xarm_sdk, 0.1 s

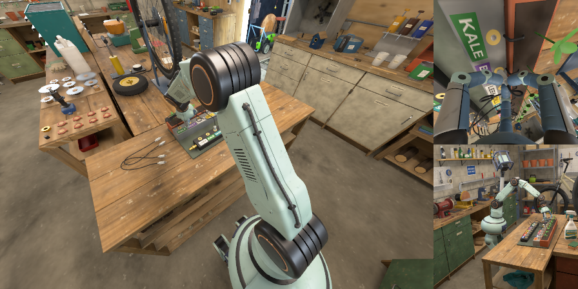R 624 -76 968, 37 -27 -89, 75 -48 46, 8, tips 0 -14 130, 8 7 133, -9 6 133. Base. Camera 33 165 1511, 50 -37 -78, -60 -80 0
arm.set_servo_cartesian([624.2, -75.9, 967.9, 152.7, 1.2, 56.7])
arm.set_gripper_position(47)
arm.move_thumb(0.0, -14.0, 130.4)
arm.move_index(8.3, 7.1, 133.1)
arm.move_middle(-9.1, 5.9, 133.2)
base.move(0.0, 0.0, 0.0)

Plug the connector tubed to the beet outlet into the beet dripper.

arm.set_servo_cartesian([623.9, -76.3, 954.3, 152.9, 1.4, 56.7])
arm.set_gripper_position(3)
arm.move_thumb(0.0, -8.2, 127.7)
arm.move_index(-3.8, -2.2, 123.3)
arm.move_middle(2.8, -1.7, 123.4)
base.move(0.0, -0.1, 0.0)
